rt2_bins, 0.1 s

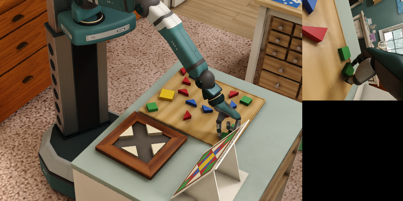R 789 231 27, 33 -28 -90, 67 74 2, 22, tips 15 20 125, 15 70 125, 7 44 67. Base. Camera 1789 -756 1352, -64 41 -65, 51 86 4

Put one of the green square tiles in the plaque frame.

0 128 128 130 128 128 128 237 128 129 128 128 127 128 128 128 128 128 128 128
